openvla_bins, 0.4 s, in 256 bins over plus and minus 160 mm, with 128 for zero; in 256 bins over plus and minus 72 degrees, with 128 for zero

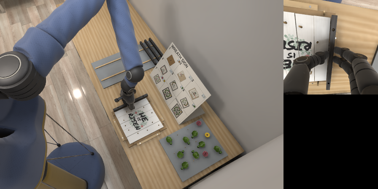R -88 55 1287, -6 40 92, -47 -82 32, 7, tips 0 -15 176, 15 15 178, -15 15 178. Base. Camera 1187, -2 -50 -87

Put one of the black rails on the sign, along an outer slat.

126 130 133 122 130 127 0 128 128 128 128 128 128 128 127 127 128 128 128
